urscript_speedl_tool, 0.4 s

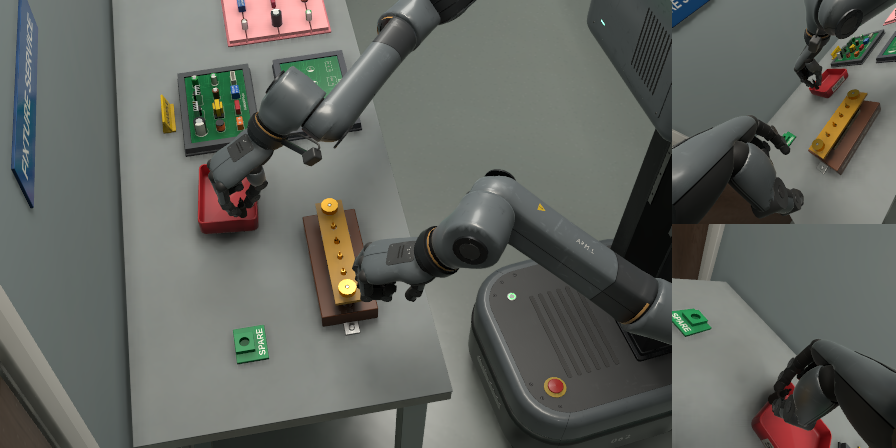R -191 1181 900, -4 100 -1, -92 -4 -38, 1, tips 15 33 123, 24 56 124, 6 45 64, -13 42 57. L 40 1094 681, -4 100 1, 98 4 -19, 32, tips 17 -13 123, 26 -79 125, 6 -44 74, -13 -40 66. Camera 1265, -2 81 59, 100 3 0

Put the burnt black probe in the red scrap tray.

speedl(in_tool([-0.163, 0.008, 0.033, 0.00, 0.00, 0.00]), a=5) # right
rq_move(255) # right
set_thumb([0.000, 0.000, 0.000]) # right
set_index([0.000, 0.000, 0.000]) # right
set_middle([0.000, 0.000, 0.000]) # right
set_ring([0.000, 0.000, 0.000]) # right
speedl(in_tool([0.000, 0.000, 0.000, 0.00, 0.00, 0.00]), a=5) # left
rq_move(171) # left
set_thumb([0.000, 0.000, 0.000]) # left
set_index([0.000, 0.000, 0.000]) # left
set_middle([0.000, 0.000, 0.000]) # left
set_ring([0.000, 0.000, 0.000]) # left
